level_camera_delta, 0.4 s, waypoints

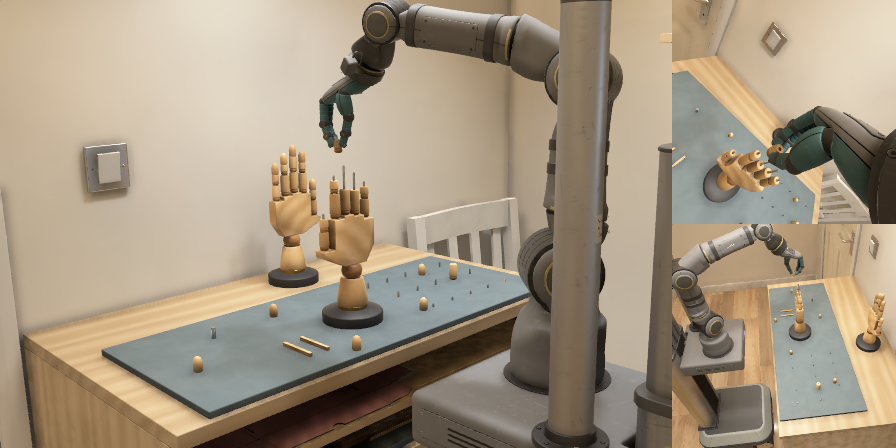R -1 137 1292, -1 100 0, -68 0 73, 7, tips 13 28 104, 20 48 105, 5 48 105. Base. Camera 474, -1 21 98, 100 3 0

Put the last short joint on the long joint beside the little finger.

R526526540501503499493t501510497i498493497m500495498 B500500500
